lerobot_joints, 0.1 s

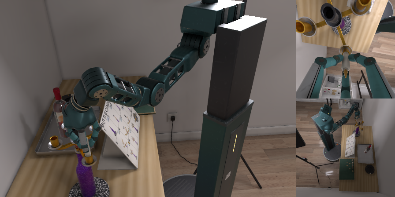R joints -99 72 56 -39 -107 -130, 53 591 372, 0 0 -100, -87 -50 0, 13, tips 0 -15 152, 14 8 152, -12 7 152. Torso joints 649. Base. Camera -511 856 901, 61 -59 -52, -70 -71 -2
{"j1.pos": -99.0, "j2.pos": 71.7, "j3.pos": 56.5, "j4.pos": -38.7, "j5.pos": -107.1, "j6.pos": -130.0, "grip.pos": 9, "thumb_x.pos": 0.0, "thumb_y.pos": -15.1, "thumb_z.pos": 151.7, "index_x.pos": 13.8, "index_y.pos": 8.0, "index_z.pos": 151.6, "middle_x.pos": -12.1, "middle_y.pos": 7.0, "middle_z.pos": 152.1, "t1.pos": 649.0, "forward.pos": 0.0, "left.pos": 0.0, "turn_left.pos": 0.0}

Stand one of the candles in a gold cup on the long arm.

{"j1.pos": -99.0, "j2.pos": 70.4, "j3.pos": 57.2, "j4.pos": -38.7, "j5.pos": -106.7, "j6.pos": -129.6, "grip.pos": 0, "thumb_x.pos": 0.0, "thumb_y.pos": -4.9, "thumb_z.pos": 147.0, "index_x.pos": 1.8, "index_y.pos": -2.0, "index_z.pos": 143.6, "middle_x.pos": 0.9, "middle_y.pos": -2.0, "middle_z.pos": 144.1, "t1.pos": 649.0, "forward.pos": 0.0, "left.pos": 0.0, "turn_left.pos": 0.0}
